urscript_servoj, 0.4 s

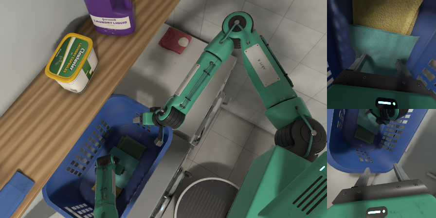R joints 96 41 -114 123 43 -65 152, 574 -139 379, 58 9 -81, 64 55 53, 70. L joints 64 8 -113 48 90 -49 -46, 650 65 40, 1 -9 -100, 100 0 1, 89. Torso joints 944. Base. Camera 312 114 1403, 20 -31 -93, -87 -50 -2
servoj([1.6669, 0.7194, -1.9960, 2.1509, 0.7498, -1.1279, 2.6582]) # right
rq_move(92) # right
servoj([1.1161, 0.1341, -1.9786, 0.8324, 1.5782, -0.8599, -0.8002]) # left
rq_move(49) # left
set_torso([0.944])
set_base([0.000, 0.000, 0.0000])

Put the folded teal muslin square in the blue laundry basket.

servoj([1.0963, 0.1185, -1.9709, 0.7919, 1.5814, -0.8552, -0.8243]) # left
set_base([0.000, 0.000, 0.0003])
